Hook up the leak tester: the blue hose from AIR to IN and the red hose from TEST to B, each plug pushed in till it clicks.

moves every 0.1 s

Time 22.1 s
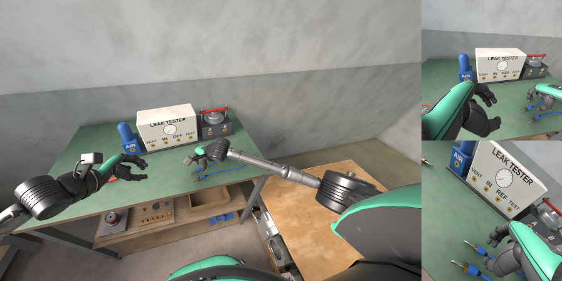C544 R491632344495600497453500588026t515526624i524567625m506568625r490540566l479539559e583584290 L445600315559577527541500409027t515474624i523432625m506432625r490460566l479461560e382568206

R494517499
R498516499
R500515500
R500509500
R501507499
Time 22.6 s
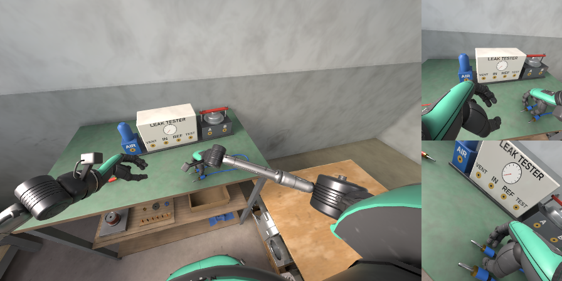C544 R488639344495600498453500588027t515525624i524567625m506567625r490540566l479539559e580586290 L445600315559577527541500409027t515474624i523432625m506432625r490460566l479461560e382568207

hold
hold
R500504499t500505500i500495500m500495500
R500502499t500510500m500490500e501498502
R500501500t500510500i500495500
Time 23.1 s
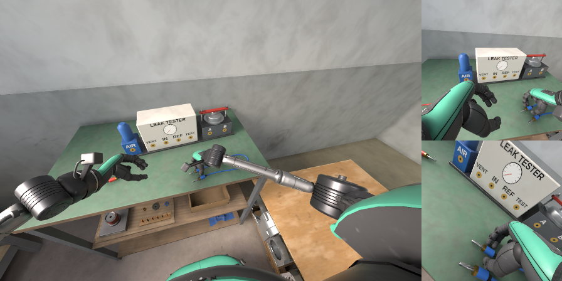C544 R488639343495600497453500588021t514527624i524564625m506563625r490540566l479539559e580586290 L445600315559577527541500409027t515474624i523432625m506432625r490460566l479461560e382568207

Rt501505500i500495500m500495500
Rt500502500i500495500m501500500
R501502500t501506498i500498499m500498499r500500499
Rt501513496i499497498m500495498r500500497l500500498
Rt502518494i499495498m499492497l501500497
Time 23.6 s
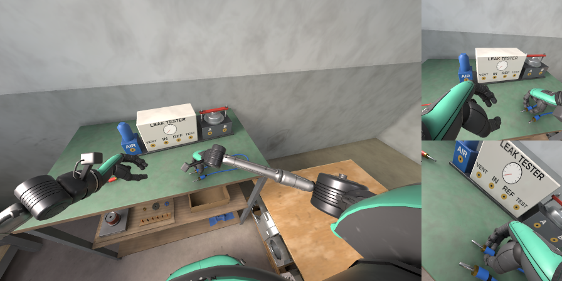C544 R488639343495600498453500588011t515533624i524560625m506559625r490540565l479539559e581585290 L445600315559577527541500409027t515474624i523432625m506432625r490460566l479461560e382568206

Rt501515495i499494498r500500497
Rt501515495i499493498m499492497r500500497l501501498
R501499500r500500497l500500498
R501490500r500500497l500500498
R502478500r500500497l500500498
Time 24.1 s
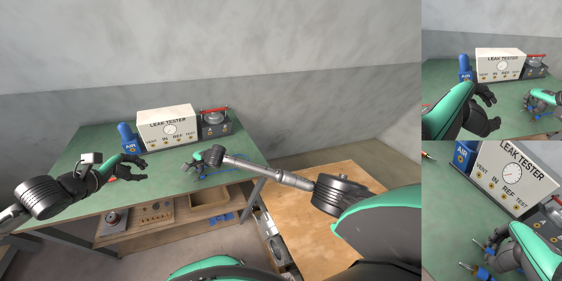C544 R488638343495600498453500588010t515534624i524560625m505558625r490540561l479540555e581585290 L445600315559577527541500409027t515474624i523432625m506432625r490460566l479461560e382568206

R503469501499500503500
R505466503497500506500r500501497l500501498
R508460506495500510500
R511454508493500514500
R514451509491500516500m500492496r499501499l500501499
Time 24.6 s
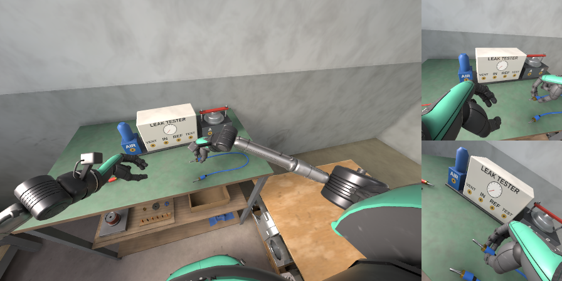C544 R491618345481598491454499589010t515534624i524560625m505558625r490540557l479541552e588579291 L445600315559577527541500409027t515474624i523432625m506432625r490460566l479461560e382568206

R515451511491500517500
R517452514492501517500
R520456517492503516500t500515495r500502499e519482498 L501500500500500501500
R523460521492504516500 L510505503498500505500
R526464525492506516500 L520510506496500510500
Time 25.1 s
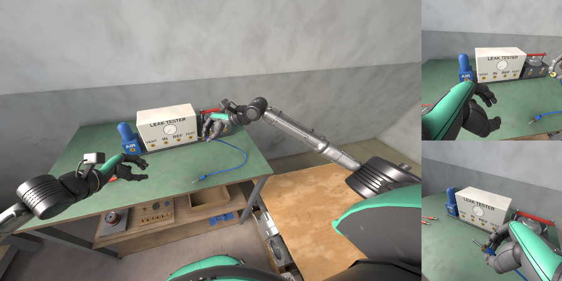C544 R499594354453586479458499591010t515534624i523559625m506558625r490542556l478541551e598570291 L447601315556578526541500409027t515474624i523432625m506432625r490460566l479461560e384570208

R530470529493508516500 L530514509494500514500
R533474532494509516500 L536516511493500516500
R533478532495510515500 L540517512492500517500
R531481530496510513500 L540518512492500518500
R524485524497508510500 L539518511492500518500
